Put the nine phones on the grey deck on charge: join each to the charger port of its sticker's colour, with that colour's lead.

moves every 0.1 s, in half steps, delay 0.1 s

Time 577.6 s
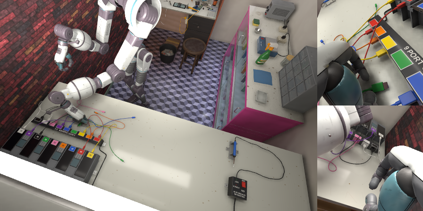C560 R341727459500600500453500412002t524542633i527575635m509554593e376755555 L367774371495599491405499531010t525463632i526420633m508446591e425740463

L514492519t499507503e495508531
L506498505i499494503
hold
hold
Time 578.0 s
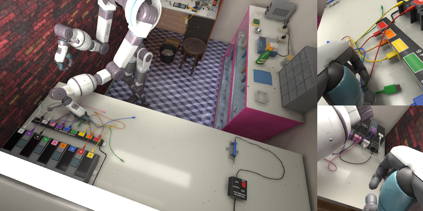C560 R341727460500600500453500412002t524542633i527575635m509554593e376756556 L370771375496599490405499530012t524465633i526419635m508446592e423741470

hold
hold
L490506488500508500500e509500483
L480514475500516500500e520498463
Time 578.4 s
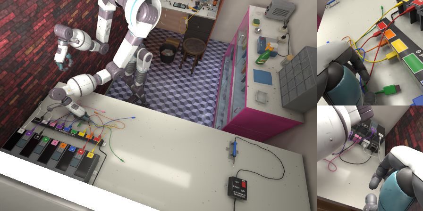C560 R341727459500600500453500412002t524542633i527575635m509554593e376755556 L370771375496599490405500531013t524465633i526419635m508446593e424741468

L477516472500516500500e524498455
L480514475501514502500e524498457
L490514486e520500471
L494512495e516502483
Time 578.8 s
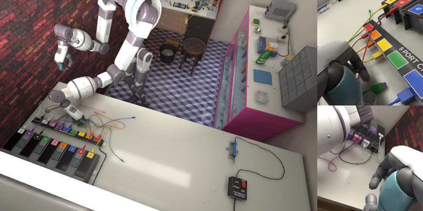C560 R341727459500600500453500412002t524542633i527575635m509554593e376756556 L366774370496599491409500540013t524465633i526419635m508446593e427741461

L497510503e513502488
L497510503e512502490
L496506501e509500489
L496508501e509500489
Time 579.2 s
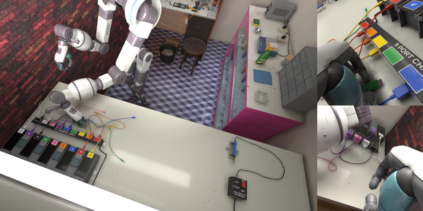C560 R341727459500600500453500412002t524542633i527575635m509554593e376756556 L365776369495599491409500541013t524465633i526419635m508446593e430741458

L497510503e505500494
L497506503
L497506503500502500500
L497508503
